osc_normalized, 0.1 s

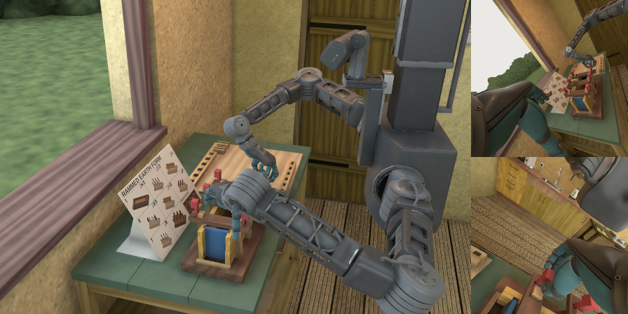R 409 -242 220, 2 -3 -100, -98 21 -3, 26, tips 14 26 124, 24 67 125, 7 67 125, -10 43 56. L 470 328 433, 13 -23 -97, -48 84 -26, 96, tips 15 12 123, 21 -106 124, 4 -106 125, -13 -107 122. Base. Camera 339 1294 1104, 10 -88 -46, -99 -12 0

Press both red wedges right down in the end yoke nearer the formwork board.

[0.000, 0.000, 0.000, 0.000, 0.000, 0.000, 0.42, 0.000, 0.000, 0.000, 0.000, 0.000, 0.000, 0.000, 0.000, 0.000, 0.000, 0.006, 0.006, 0.000, 0.000, 0.000, 0.000, 0.000, 0.000, -1.00, 0.000, 0.000, 0.000, 0.000, 0.000, 0.000, 0.000, 0.000, 0.000, 0.000, 0.000, 0.000, 0.000, 0.000, 0.000]
